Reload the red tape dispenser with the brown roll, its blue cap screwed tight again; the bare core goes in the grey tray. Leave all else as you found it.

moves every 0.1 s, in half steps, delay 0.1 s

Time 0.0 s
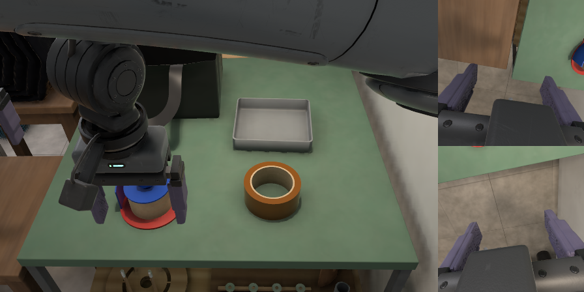C543 R467605332500600500600500496094e527522296 L394609378500600500600500496094e338582313

hold
R497504512500504500500e497506512
R492510529500512500500e493510531
R488518553500522500500e488516550
R483524572500530500500e481524566
R480528584500534500500e474530574
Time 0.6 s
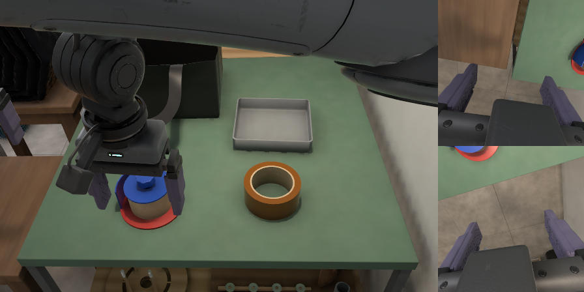C543 R465608341500600500599500483094e526524302 L394609378500600500600500496094e338582313

R478532589500536500500e468530573
R478536589500538500500e466522573
R479540590500540500500e466510573
R480548584502540499500e465506568
R482556575503538500500e461532544
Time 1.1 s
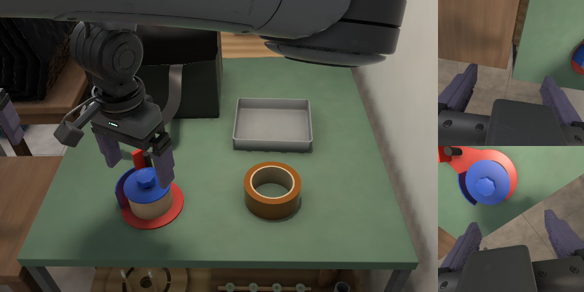C543 R459618366500600499586500449094e517530323 L394609378500600500600500496094e338582313

R486558557501532502500e460562514
R492550532500524500500e466562499
R495534517502516499500e481538495
hold
hold
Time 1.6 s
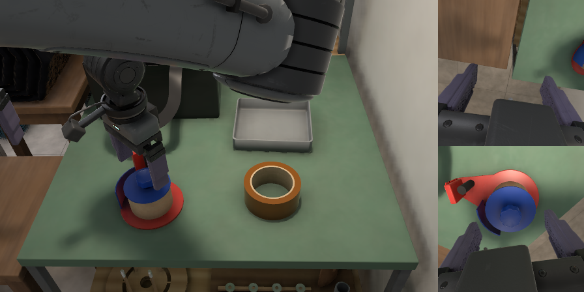C543 R456631377500600500571500430094e507542329 L394609378500600500600500496094e338582313

R502500499
hold
R500504500500500500483
R500512500
R500520500500500500465
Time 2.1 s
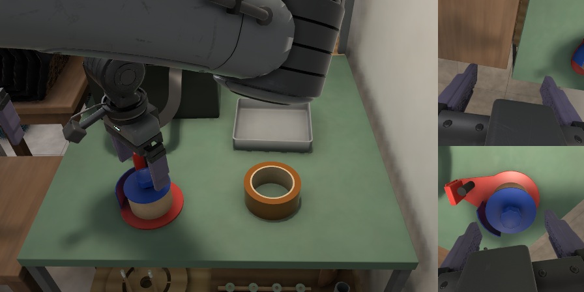C543 R457631377500600500571500430094e507542329 L394609378500600500600500496094e338582313

R500524500
R500526500500500500472
R500530500
R500526500
R499512498
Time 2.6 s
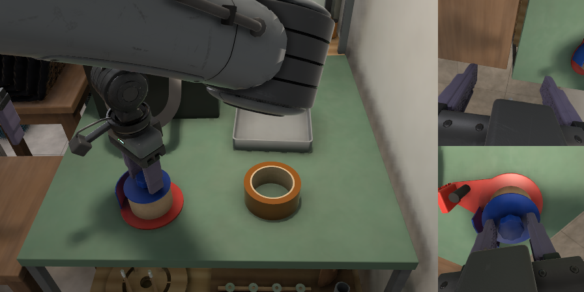C543 R457639377500600500571500430046e506545328 L394609378500600500600500496094e338582313

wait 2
R501500502500500500460
R500500500500500500460
R500500500500500500460
R500500500
hold
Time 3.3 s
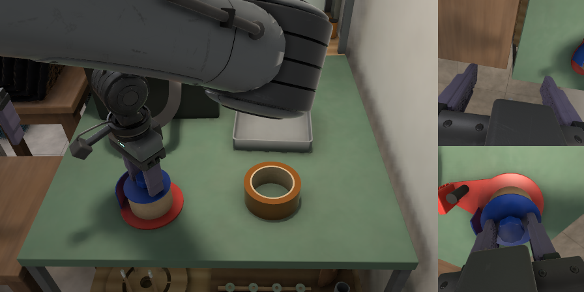C543 R456639377500600500571500430046e505546328 L394609378500600500600500496094e338582313

R500500500500500500464
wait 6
R500506497
R499512496
R499516493
R498520491500496500500
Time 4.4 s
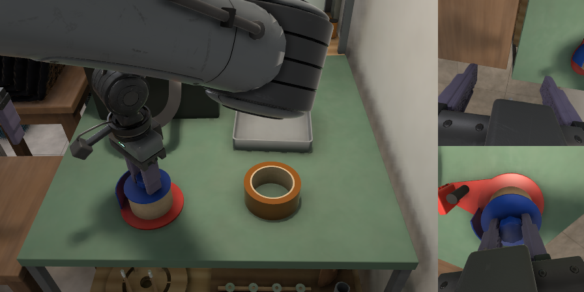C543 R456639377500600500571500430032e505546328 L395609379500600500600500496094e338582313

R498520491500478500500
R498520491500454500500
R498520491498436501500
R498520491498430501500
R498520491500454500500
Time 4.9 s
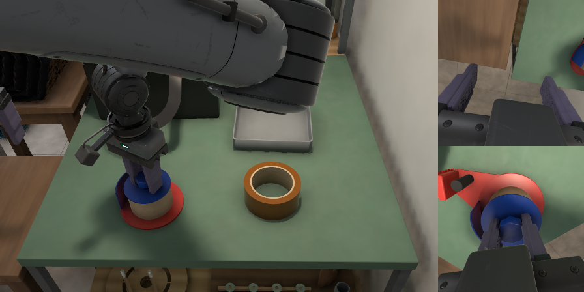C543 R456639377500600500589500454032e506545329 L395609379500600500600500496094e338582313

hold
hold
R499516493498482501500
R501512494498458501500
R499510496497428500500
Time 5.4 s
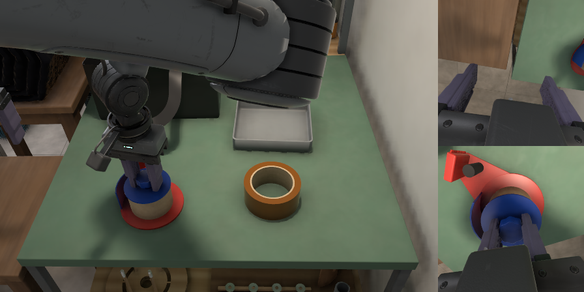C543 R456639377500600501597500478032e506544329 L395609379500600500600500496094e338582313

R499508496499404498500e501484514
R499508496500392500500e501480514
R500508497500388500500e500484513
R500508497500388500500e500486513
R500508497500390500500
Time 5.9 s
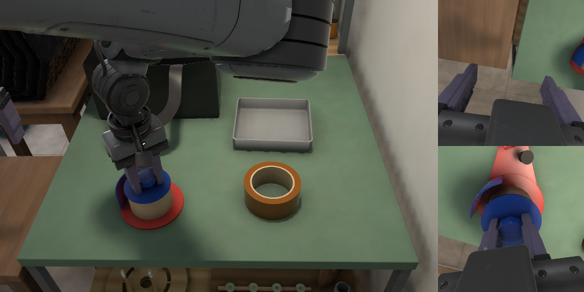C543 R456639377500600500579500561032e507539332 L395609379500600500600500496094e338582313

R500508497500390500500
R500508497500388500500
R500508497500388500500
R500508497502388499500
R500508497502388499500e497482515
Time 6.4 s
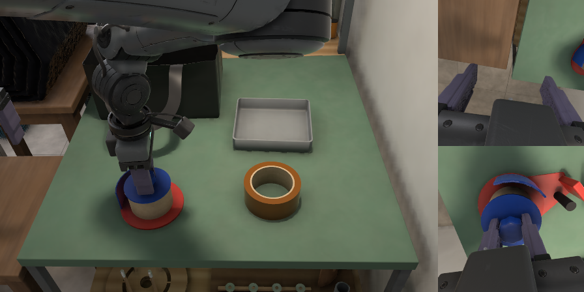C543 R456639377499600500485500599032e507536335 L394609378500600500600500496094e338582313

R500508497500390500500e498480517
R500508497500390500500e499486511
R500508497502388499500e497486512
R500508497500388500500
R500508497500388500500
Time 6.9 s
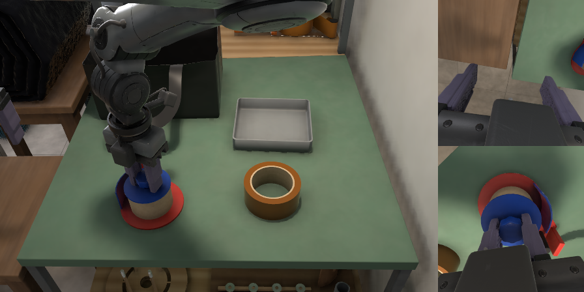C543 R456639377500600500406500534032e506530339 L394609378500600500600500496094e338582313

R500508497500390500500
R499508498500390500500
R499508498500388500500e492482516
R499508498500388500500e492482516
R500508497500390500500e492482516
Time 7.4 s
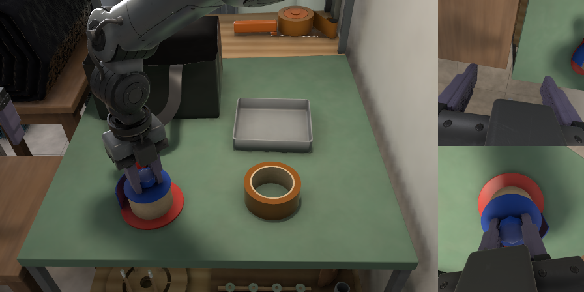C543 R457639377500600500424500435032e505525343 L395609378500600500600500496094e338582313

R499508496500388500500e491482517
R499508496500388500500e491484515
R498508497500388500500e488482517
R498508497500388500500
R498508497500394500500
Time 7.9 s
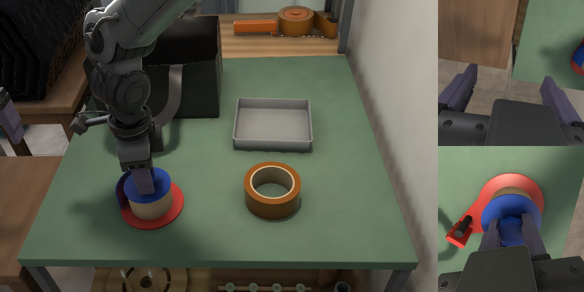C543 R457639377500600500521500402032e503520348 L395609379500600500600500496094e338582313

R496506498500420500500e475464533
R496504498500446500500e446432558
R499502498500464500514e441436554
hold
R502502499500496500500
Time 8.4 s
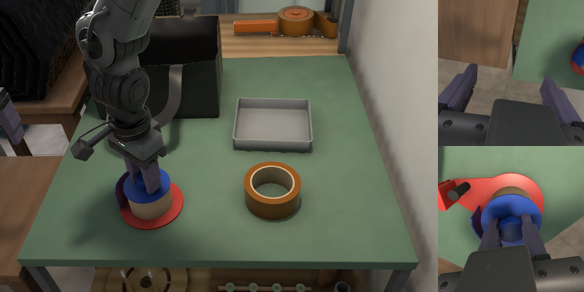C543 R456639377500600500578500437032e493507358 L394609379500600500600500496094e338582313

hold
hold
hold
hold
hold
R498500501500534500500e524520481
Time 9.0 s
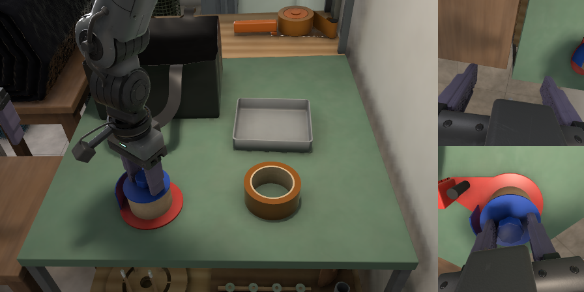C543 R456639377500600500579500438046e493506359 L394609378500600500600500496094e338582313

R498498501500568500500e549552456
R502498499500590500500
R504498499500602500500
R500498503500608500500
R498498501500608500500
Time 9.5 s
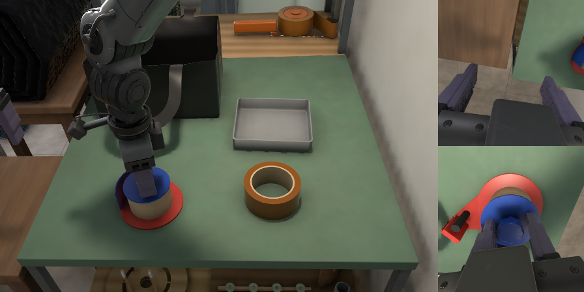C543 R457639377500600500514500401046e501515351 L394609378500600500600500496094e338582313

R500498500500608500500
R502498499500608500500
R500498500500608500500
R500500500500610500500
R500500500500610500500
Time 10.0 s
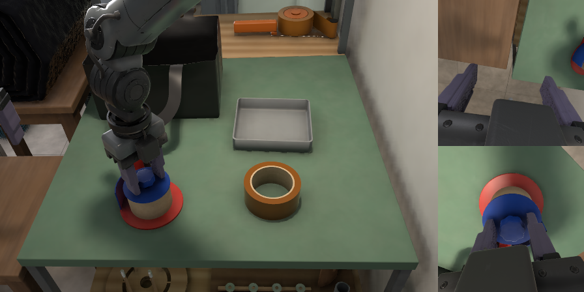C543 R457638377500600500421500439046e505521345 L394609378500600500600500496094e338582313

R500500500500608500500
R501500502500608500500e503516490
R498500501500608500500
R500500500500608500500
R500500500500610500500
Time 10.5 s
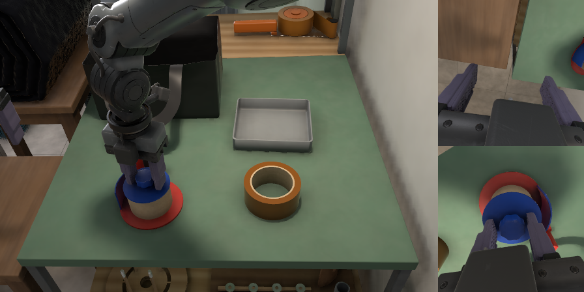C543 R456638377500600500408500538046e506527341 L394609378500600500600500496094e338582313

R500500500500608500500
R500500500500608500500e499512493
R500500500499610498500
R498500501500608500500
R499502498500608500500
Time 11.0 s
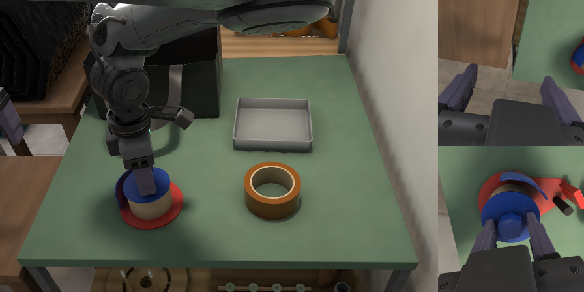C543 R456638377500600500488500599046e507531338 L394609378500600500600500496094e338582313

R502502499500608500500
R500500500500608500500e501512492
R500500500500610500500
R500500500500610500500
R500502500500608500500
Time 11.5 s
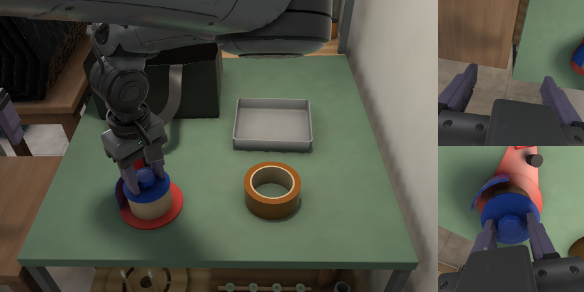C543 R457638377500600500581500559046e507536335 L394609378500600500600500496094e338582313

R498502501500608500500e498512491
R500500500500608500500
R500500500500610500500
R500502500500606500500
R500502500500590500500
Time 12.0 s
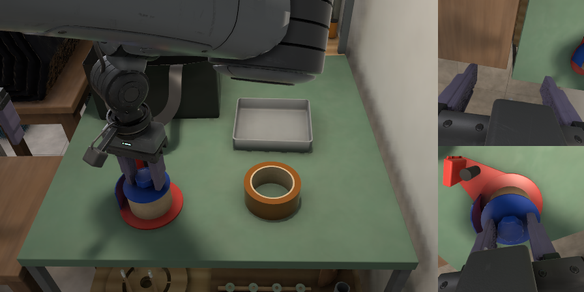C543 R457638377500600500591500460046e506540332 L394609378500600500600500496094e338582313

R500502500501568502460
R500500500500536500460
R502500499500512500460
R498500501500502500460
R500500500
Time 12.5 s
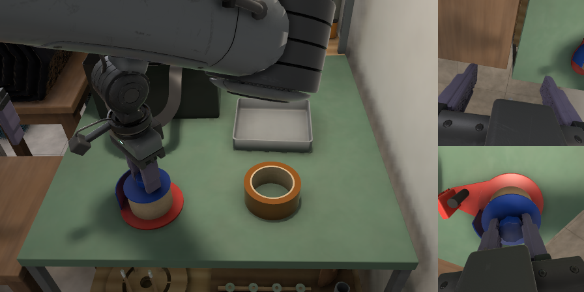C543 R457638377500600500566500425032e506543330 L394609378500600500600500496094e338582313

hold
hold
hold
R499504498500482500500
R499508496500458500500
R499510496500428500500
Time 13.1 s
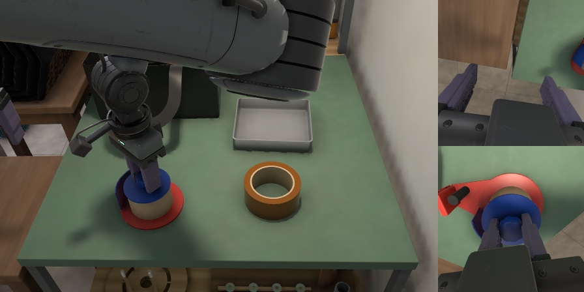C543 R457638377500600500574500432032e506543330 L395609378500600500600500496094e338582313

R499510496500400500500
R499510496500388500500e503484513
R499510496500386500500e504482515
R499510496500386500500e501486512
R499510496500386500500e500488510
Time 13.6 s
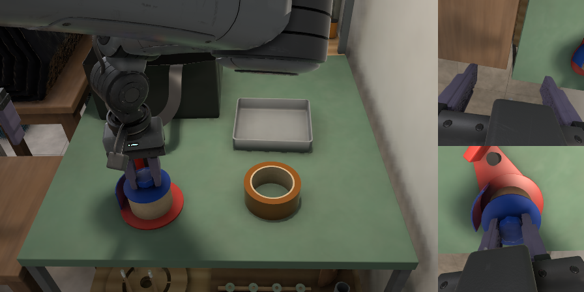C543 R456638377500600500597500522032e507539333 L395609378500600500600500496094e338582313

R499510496500386500500e500486510
R499510496500386500500
R499510496500386500500
R499510496500386500500
R499510496500386500500
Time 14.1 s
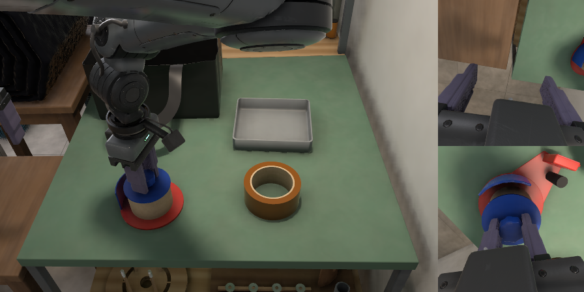C543 R456638377500600500525500597032e507535336 L395609378500600500600500496094e338582313

R499510496500386500500e498482514
R500510497500386500500e497482515
R500510497500386500500e495484514
R500510497500386500500
R500510497500386500500
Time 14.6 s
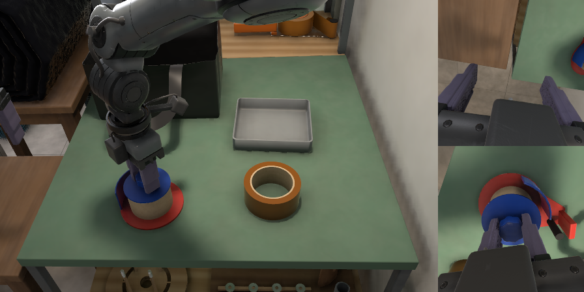C543 R456638377500600500426500567032e506529340 L395609378500600500600500496094e338582313

R500510497500388500500
R500510497500386500500
R500510497500386500500e492480519
R500510497500386500500
R500510497500386500500
